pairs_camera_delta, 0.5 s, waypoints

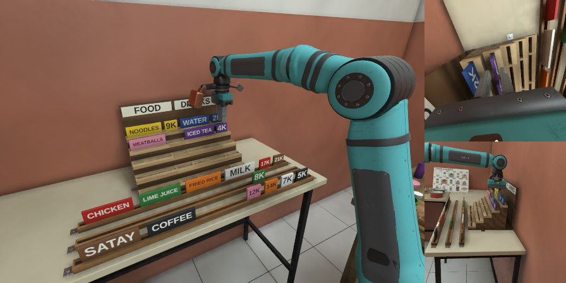R 43 -104 943, 2 92 40, 45 35 -82, 21. Base. Camera 463, -2 -92 -40

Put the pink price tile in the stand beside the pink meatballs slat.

position x=+26 y=+21 z=-95 grip=+11 | base forward=+0 left=+0 turn_left=+0.0
